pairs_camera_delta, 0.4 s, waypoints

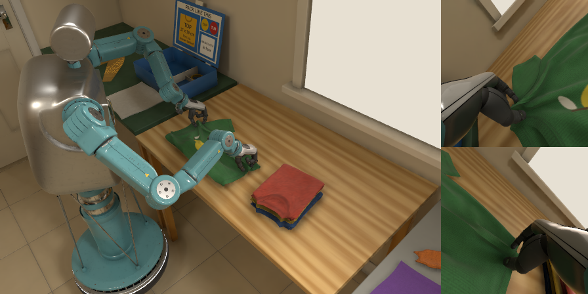R 104 77 1414, 9 76 64, 86 -38 34, 13, tips 15 27 124, 15 67 125, 7 44 70. L -96 -110 1657, 8 76 64, -87 36 -32, 14, tips 15 -26 124, 16 -67 125, 6 -43 71. Base. Camera 989, -7 -77 -64

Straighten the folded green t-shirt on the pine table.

R: position x=+0 y=+6 z=+5 grip=+3 thumb thumb_x=+0 thumb_y=-2 thumb_z=+0 index index_x=+0 index_y=+1 index_z=+0 middle middle_x=+0 middle_y=+0 middle_z=+3 | L: position x=+0 y=+6 z=+5 grip=+2 thumb thumb_x=+0 thumb_y=+1 thumb_z=+0 index index_x=+0 index_y=-1 index_z=+0 middle middle_x=+0 middle_y=+0 middle_z=+3
